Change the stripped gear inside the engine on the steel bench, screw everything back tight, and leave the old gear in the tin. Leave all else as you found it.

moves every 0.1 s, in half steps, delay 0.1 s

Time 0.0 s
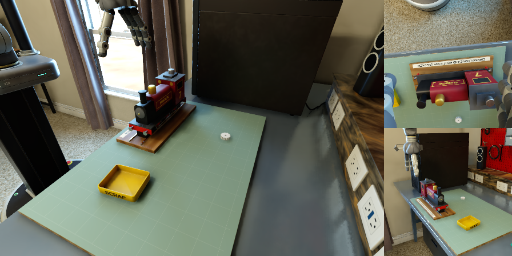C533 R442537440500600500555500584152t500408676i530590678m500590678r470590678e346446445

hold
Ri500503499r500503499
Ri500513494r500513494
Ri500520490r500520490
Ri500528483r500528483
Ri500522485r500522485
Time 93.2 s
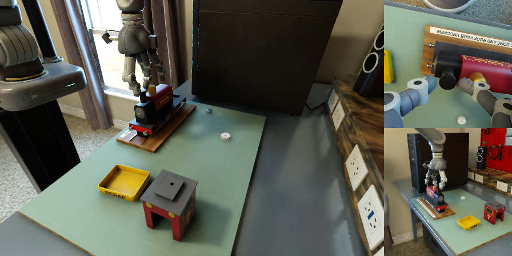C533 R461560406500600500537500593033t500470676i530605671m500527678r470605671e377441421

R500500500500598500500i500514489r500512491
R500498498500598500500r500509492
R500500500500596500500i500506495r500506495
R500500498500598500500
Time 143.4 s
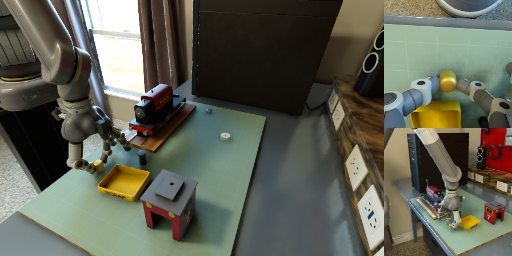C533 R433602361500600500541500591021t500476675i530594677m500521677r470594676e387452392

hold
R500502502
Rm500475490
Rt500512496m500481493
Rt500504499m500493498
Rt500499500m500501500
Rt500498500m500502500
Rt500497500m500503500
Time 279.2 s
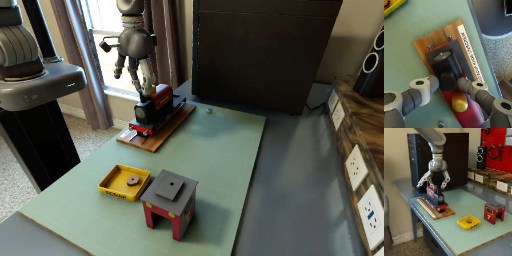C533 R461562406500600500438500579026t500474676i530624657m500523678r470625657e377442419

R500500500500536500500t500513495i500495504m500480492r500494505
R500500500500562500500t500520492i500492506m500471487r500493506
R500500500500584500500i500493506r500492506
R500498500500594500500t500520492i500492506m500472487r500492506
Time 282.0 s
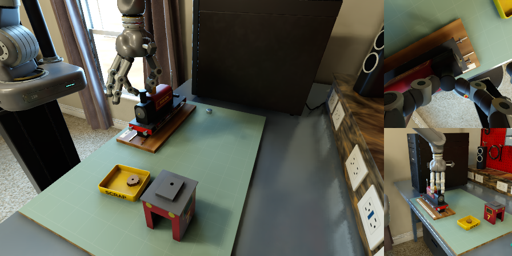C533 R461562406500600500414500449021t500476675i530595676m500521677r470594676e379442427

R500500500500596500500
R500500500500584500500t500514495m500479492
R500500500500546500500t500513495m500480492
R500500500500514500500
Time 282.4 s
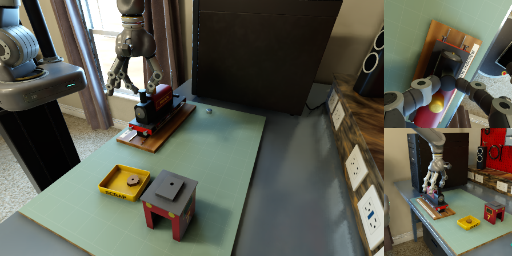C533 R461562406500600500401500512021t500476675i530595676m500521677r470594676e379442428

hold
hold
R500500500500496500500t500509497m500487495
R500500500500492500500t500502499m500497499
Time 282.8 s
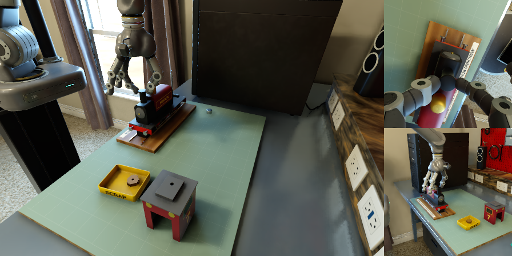C533 R461562406500600500401500514021t500476675i530595676m500521677r470594676e379442428

R500498500500480500500t500499500m500501500
R498498500500462500500t500497500m500502500
R498498500500436500500t500497500m500503500
R500496500500414500500t500496500m500503500
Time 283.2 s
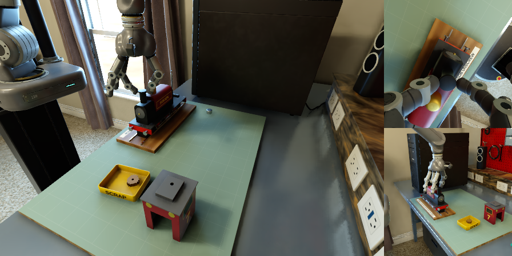C533 R461562406500600500401500483027t500473676i530595676m500523677r470594676e379442427

R500496498500406500500m500503500
R500496500500402500500i500514493m500503500r500514493
R500496500500402500500i500519489r500520489
R500496500500404500500t500499500i500519489r500520488
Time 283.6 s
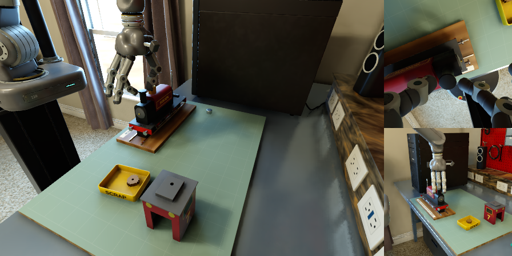C533 R461561406500600500432500427032t500471676i530602673m500526678r470601673e378441426

R500498500500404500500i500515490m500501500r500516489
R500500498500404500500i500512491r500512491
R502500500500404500500
R502500500500406500500i500505496r500504496
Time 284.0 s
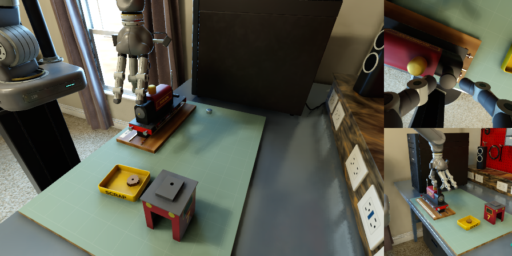C533 R461561406500600500500500400034t500470676i530620661m500528678r470622660e378441425

R500500500500406500500i500504496
R500500500500404500500
R500500500500404502500
R500500500500404502500i500501499
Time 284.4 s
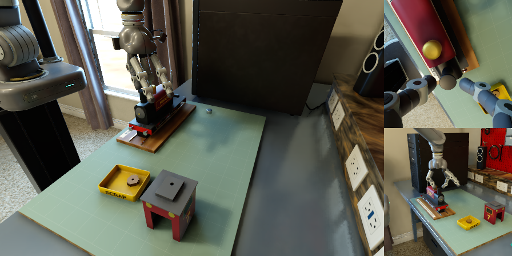C533 R461561406500600500574500433034t500470676i530624657m500528678r470624657e378441424

R500500500500404500500r500501500
R500498500500404500500
R500498500500404500500
R500500500500404500500
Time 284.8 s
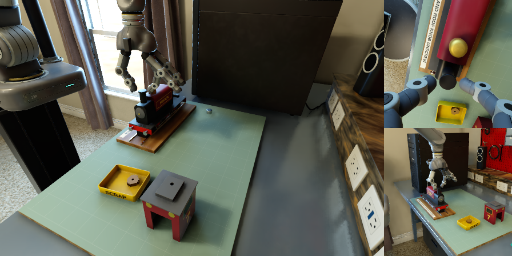C533 R461560406500600500600500492034t500470676i530625657m500528678r470625656e378441423

R498500500500404500500
R498500500500404500500
R500500500500406500500
R500500500500406502500
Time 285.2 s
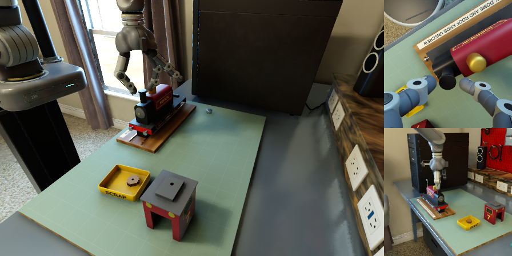C533 R461560406500600500579500562034t500470676i530625657m500528678r470625657e377441422

R500500500500404502500
R500500500500404500500
R500502500500404500500
R498504500500404500500
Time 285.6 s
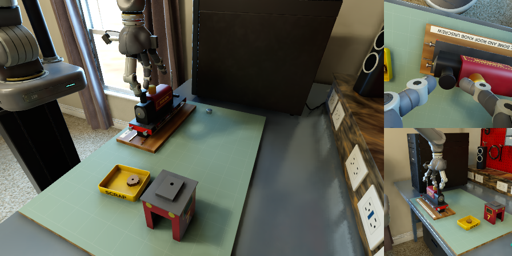C533 R461560406500600500516500599034t500470676i530625657m500528678r470625657e377441421

R500506498500406500500
R500504500500404500500
R500504500500416500500
R498502500500454500500
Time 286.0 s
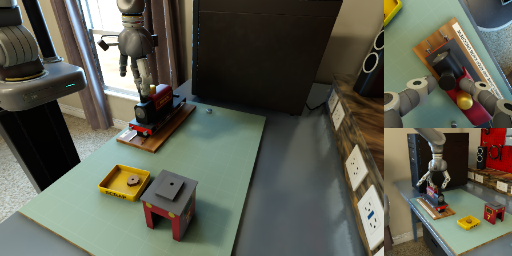C533 R461561406500600500446500584034t500470676i530625657m500528678r470625657e377442420

hold
hold
R500500500500504500500t500501500m500499500
R502502500500504500500t500504500m500496500
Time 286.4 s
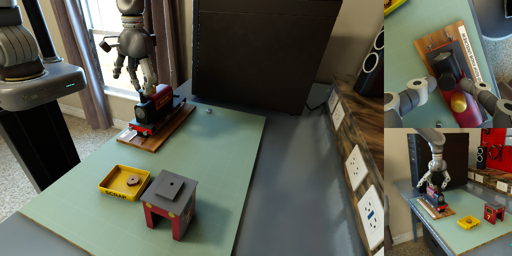C533 R461562406500600500436500577034t500470676i530625657m500528678r470625657e377442420

R500502500500506500500
R500500500500508500500t500504500m500496500
R500500500500518500500t500504500m500496500
R500500500500534500500t500502499i500499501m500497499
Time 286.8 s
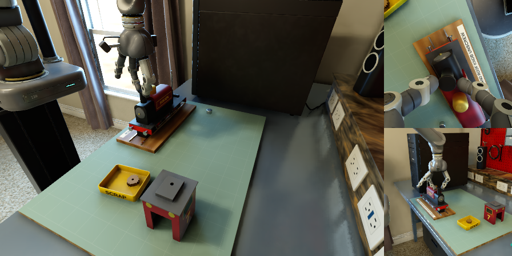C533 R461562406500600500443500582026t500474676i530625657m500523678r470625657e378442419

R500500500500562500500t500509497i500495504m500486495r500497503
R500500500500586500500t500517493i500493506m500474489r500493506
R500500500500594500500t500523490i500492506m500467484r500493506
R500500500500596500500i500492506r500492506
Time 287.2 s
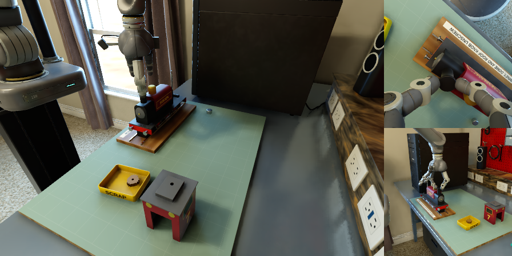C533 R461562406500600500498500600021t500476675i530619662m500520677r470619662e378442420

R500500500500596500500t500523491i500492506m500468485r500492506
R498498500500596500500i500492505m500469485r500492506
R498498500500596500500t500522492i500492505m500469486r500492505e502498512
R500500500500596500500i500492505r500492505
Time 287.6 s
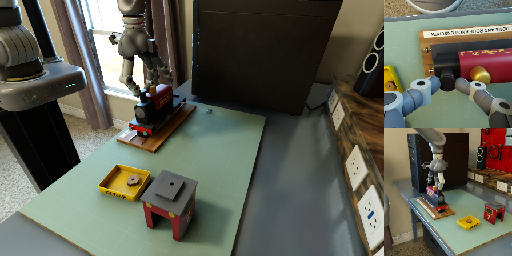C533 R462562406500600500560500580020t500476675i530610668m500520677r470612668e378442421

R500500502500596500500t500521492i500492505m500470486r500493505
R498500500500596500500t500520492i500492505m500471487r500492505
R500500500500594500500t500519493i500491504m500472488r500495503
R500500502500596500500t500518493i500493503m500473488r500501499
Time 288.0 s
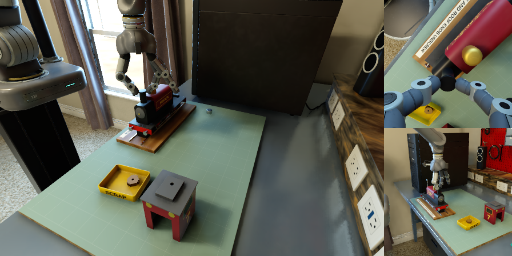C533 R462562406500600500598500518021t500476675i530601673m500520677r470602674e379442423

R500500502500596500500i500495502m500474489r500501499
R500500500500596500500r500499500
R500500502500596500500t500517493m500475489
R500500502500596500500r500497501
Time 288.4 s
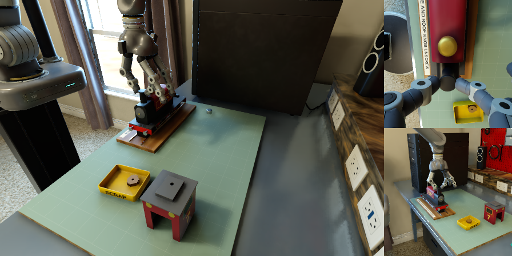C533 R461562406500600500585500447021t500476675i530595676m500520677r470601674e379442424

R500500500500596500500r500496502
R500500502500596500500
R500500502500596500500r500496502
R500500500500596500500
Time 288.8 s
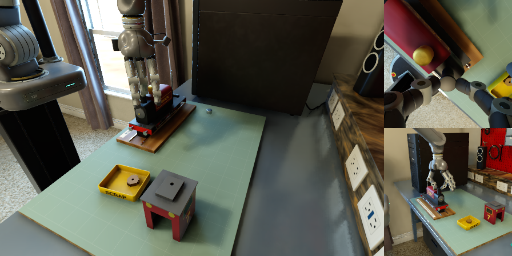C533 R461562406500600500517500401021t500476675i530595676m500520677r470597676e379442425

R500500502500594500500
R500500500500596500500
R500500500500596500500
R500500500500596500500
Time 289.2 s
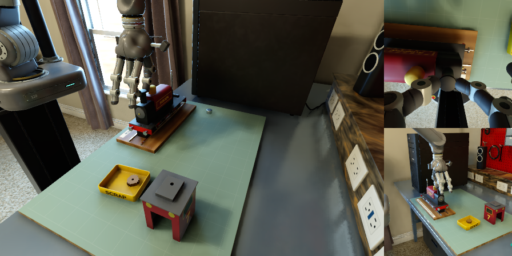C533 R461562406500600500454500411021t500476675i530595676m500520677r470595676e379442426

R500500500500596500500
R500500500500596500500
R500500500500596500500
R500500502500596500500
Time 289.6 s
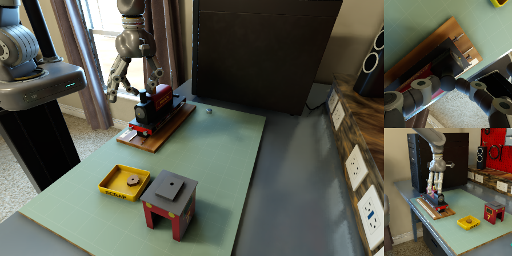C533 R461562406500600500406500466021t500476675i530595676m500521677r470595676e380442427

R500500500500584500500
R500500500500546500500
R500500500500514500500
hold
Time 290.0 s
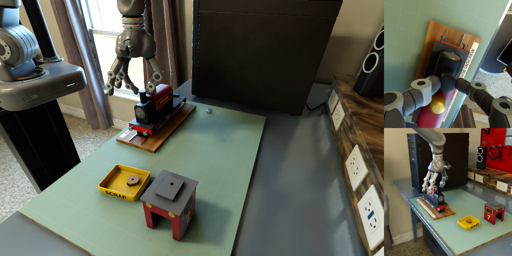C533 R461562406500600500401500515021t500476675i530595676m500520677r470595676e380442428

hold
R500500500498496500500t500512496m500482494
R500500500498492500500t500503499m500496499
R498498500500480500500t500499500m500501500
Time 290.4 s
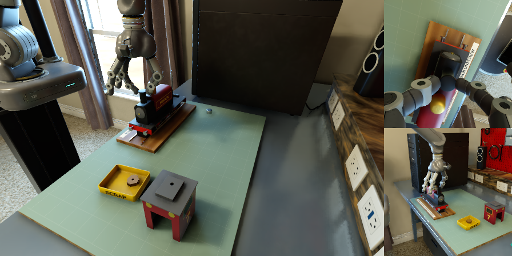C533 R461562406500600500401500513021t500476675i530595676m500521677r470595676e380442428

R498498500502462500500t500498500m500502500
R500498500500436500500t500497500m500503500
R500496500500414500500t500497500
R500496500500404500500
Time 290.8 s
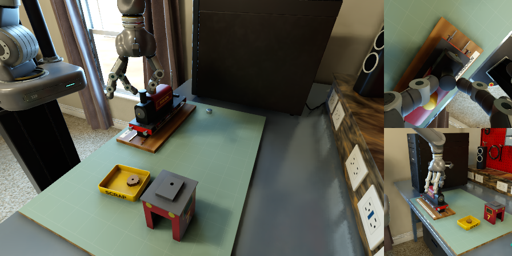C533 R461562406500600500406500466028t500473675i530595676m500524677r470595676e379441427

R500496498500404500500t500498500i500512494m500503500r500512493
R500496498500404500500i500517491r500517490
R500496500500404500500t500498500i500517490m500503500r500523486
R500498500502404500500i500516489r500518488
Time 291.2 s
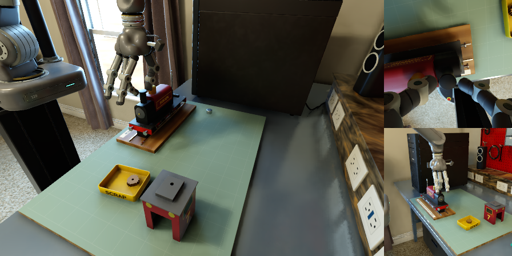C533 R461561406500600499455500411033t500471675i530609668m500527677r470612667e378441426

R500500500502404500500i500513490r500512491
R500500500500404500500i500510493
R500500500500404500500i500507495r500503497
R500500500500404500500r500502498
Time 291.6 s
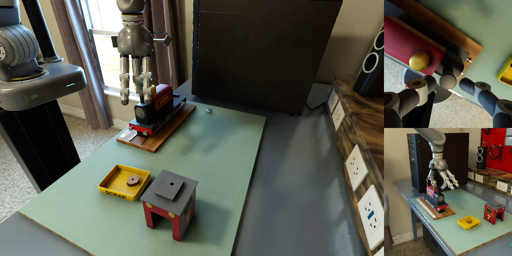C533 R461561406500600500519500402035t500470675i530623659m500528678r470623659e378441425

R502500498500406500500r500502498
R500500500500406500500r500504496
R500500502500404500500
R500500500500404500500
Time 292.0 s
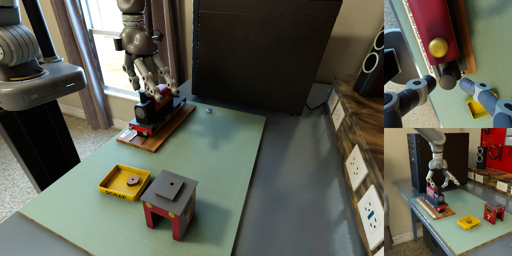C533 R461561406500600500580500440035t500470675i530624657m500528678r470622659e378441424

R500500500500404500500
R500500500500404500500
R500498500500404500500
R500500500500404500500
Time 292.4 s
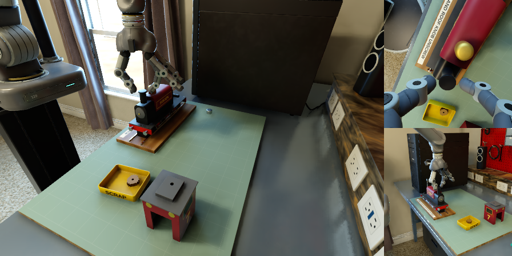C533 R461561406500600500598500520035t500470675i530624657m500528678r470622659e378441423

R500500500500406500500
R498500500500406500500
R498500500500404500500
R500500500500404500500
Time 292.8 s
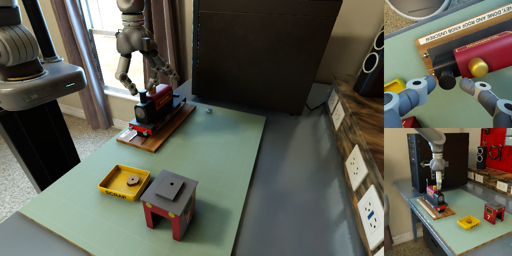C533 R461561406500600500566500575035t500470675i530624657m500528678r470622659e378441422

R500500500500404500500e502502502
R500502500500404500500
R500504502498404500500
R498506498498404500500
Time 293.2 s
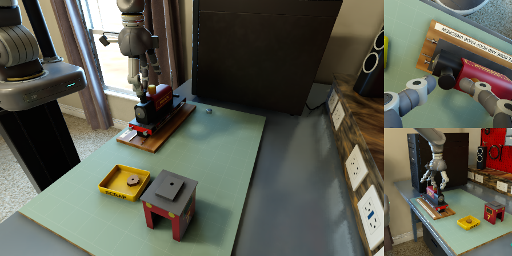C533 R461561406500600500497500600035t500470675i530624657m500528678r470622659e378441422

R498504500500404500500
R500502498500418500500
R500502500500454500500
hold
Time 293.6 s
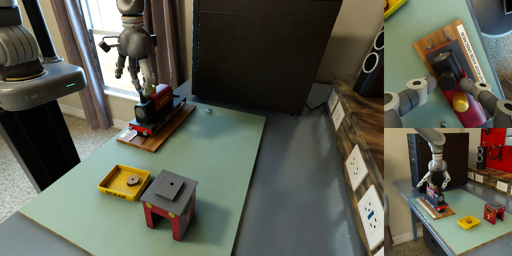C533 R461562406500600500436500577035t500470675i530624657m500528678r470622659e378442420

hold
R500500500500504500500t500501500r500503498
Rt500504500m500496500
R500500498500506500500
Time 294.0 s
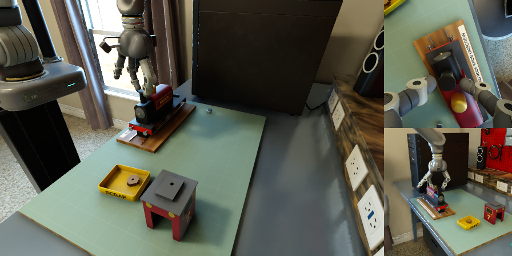C533 R461562406500600500436500577035t500470675i530624657m500528678r470623658e378442420

R500500500500508500500t500504500
R500500500500518500500t500504500m500496500
R500500500500534500500t500504501m500496501
R500500500500562500500t500502499m500497499r500500501
